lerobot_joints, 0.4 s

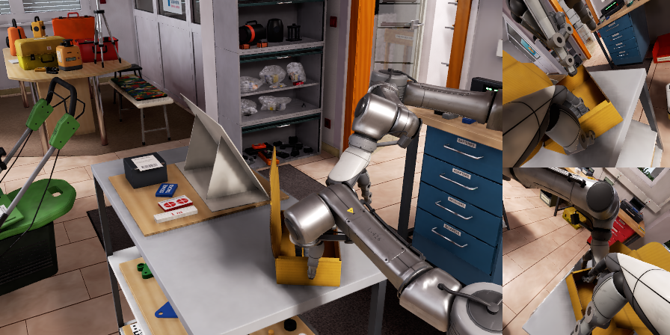R joints 90 40 -71 116 76 -74 54, 570 45 157, -14 -13 -98, 72 67 -19, 74, tips 9 -10 133, 17 112 134, 7 47 80, -11 43 71. L joints 58 45 -44 95 95 -72 -35, 660 114 40, 0 -6 -100, -4 100 -6, 14, tips 16 -36 132, 26 -66 134, 7 -67 134, -11 -68 130. Torso joints 660. Base. Camera 664 1046 692, 13 -91 -39, -99 -13 -2
{"right_j1.pos": 89.5, "right_j2.pos": 40.5, "right_j3.pos": -70.9, "right_j4.pos": 116.1, "right_j5.pos": 75.8, "right_j6.pos": -73.8, "right_j7.pos": 54.0, "right_grip.pos": 71, "right_thumb_x.pos": 8.7, "right_thumb_y.pos": -10.2, "right_thumb_z.pos": 133.0, "right_index_x.pos": 16.6, "right_index_y.pos": 112.1, "right_index_z.pos": 134.3, "right_middle_x.pos": 6.7, "right_middle_y.pos": 47.1, "right_middle_z.pos": 80.0, "right_ring_x.pos": -10.8, "right_ring_y.pos": 43.3, "right_ring_z.pos": 71.3, "left_j1.pos": 57.7, "left_j2.pos": 45.1, "left_j3.pos": -43.7, "left_j4.pos": 95.5, "left_j5.pos": 95.3, "left_j6.pos": -72.0, "left_j7.pos": -35.4, "left_grip.pos": 14, "left_thumb_x.pos": 16.3, "left_thumb_y.pos": -36.0, "left_thumb_z.pos": 132.3, "left_index_x.pos": 25.7, "left_index_y.pos": -66.4, "left_index_z.pos": 134.2, "left_middle_x.pos": 6.6, "left_middle_y.pos": -66.8, "left_middle_z.pos": 133.9, "left_ring_x.pos": -11.2, "left_ring_y.pos": -68.1, "left_ring_z.pos": 129.8, "t1.pos": 660.5, "forward.pos": 0.0, "left.pos": 0.0, "turn_left.pos": 0.0}

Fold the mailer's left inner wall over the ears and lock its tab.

{"right_j1.pos": 94.6, "right_j2.pos": 44.9, "right_j3.pos": -65.6, "right_j4.pos": 111.1, "right_j5.pos": 81.9, "right_j6.pos": -77.3, "right_j7.pos": 52.1, "right_grip.pos": 71, "right_thumb_x.pos": 9.2, "right_thumb_y.pos": -9.5, "right_thumb_z.pos": 133.5, "right_index_x.pos": 16.8, "right_index_y.pos": 112.1, "right_index_z.pos": 134.1, "right_middle_x.pos": 6.7, "right_middle_y.pos": 47.0, "right_middle_z.pos": 79.9, "right_ring_x.pos": -10.8, "right_ring_y.pos": 43.5, "right_ring_z.pos": 71.8, "left_j1.pos": 57.4, "left_j2.pos": 44.7, "left_j3.pos": -43.9, "left_j4.pos": 94.9, "left_j5.pos": 95.4, "left_j6.pos": -72.1, "left_j7.pos": -36.7, "left_grip.pos": 12, "left_thumb_x.pos": 16.2, "left_thumb_y.pos": -37.6, "left_thumb_z.pos": 131.7, "left_index_x.pos": 24.7, "left_index_y.pos": -65.4, "left_index_z.pos": 134.2, "left_middle_x.pos": 6.6, "left_middle_y.pos": -66.6, "left_middle_z.pos": 134.9, "left_ring_x.pos": -11.2, "left_ring_y.pos": -68.1, "left_ring_z.pos": 129.8, "t1.pos": 660.5, "forward.pos": 0.1, "left.pos": 0.0, "turn_left.pos": 0.0}
